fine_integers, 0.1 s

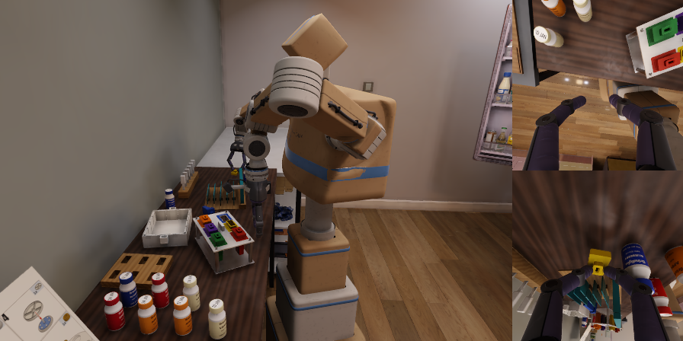R 210 -655 70, 23 42 -88, -93 35 -8, 15, tips 0 -15 146, 0 17 147. L 278 234 221, -1 0 -100, -9 -100 0, 34, tips 0 26 146, 0 -25 146. Base. Camera 438 1014 683, -19 -92 -35, -98 20 -1
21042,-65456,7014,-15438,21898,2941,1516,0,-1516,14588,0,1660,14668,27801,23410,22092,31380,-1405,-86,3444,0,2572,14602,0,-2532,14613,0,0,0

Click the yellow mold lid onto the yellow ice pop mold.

22834,-63475,11424,-16005,21538,3242,4,0,-816,14288,0,460,14168,27821,23428,22083,31365,-1405,-79,3476,0,2548,14584,0,-2465,14558,-11,3,-4
